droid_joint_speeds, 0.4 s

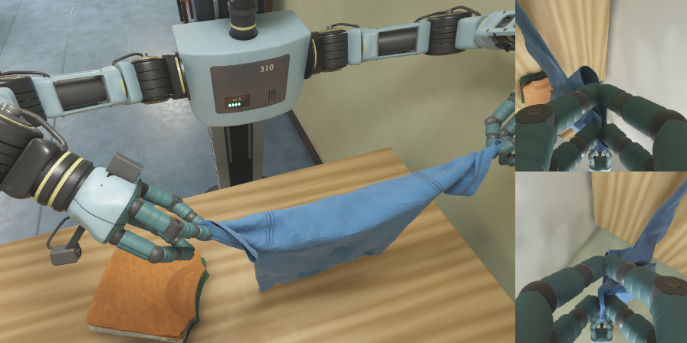R joints 126 63 -98 89 -45 66 13, 542 -204 1231, 40 71 -58, -82 0 -57, 0, tips 19 -1 131, 19 8 133, -19 8 133, -19 -8 133. L joints 122 68 -93 79 -45 78 4, 541 292 1233, 41 -71 -58, 82 0 57, 0, tips 19 4 131, 19 -5 133, -19 -7 133, -19 7 133. Torso joints 661. Base. Camera 706 -171 1567, -57 19 -80, 30 95 1

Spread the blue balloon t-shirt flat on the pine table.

[0.00, -0.22, 0.05, -0.33, 0.05, 0.12, -0.04, 1.00, 0.000, 0.000, 0.000, 0.000, 0.000, 0.000, 0.000, 0.000, 0.000, 0.000, 0.000, 0.000, 0.08, -0.24, -0.04, -0.34, 0.05, 0.10, -0.04, 1.00, 0.000, 0.000, 0.000, 0.000, 0.000, 0.000, 0.000, 0.000, 0.000, 0.000, 0.000, 0.000, 0.001, 0.000, 0.000, 0.000]
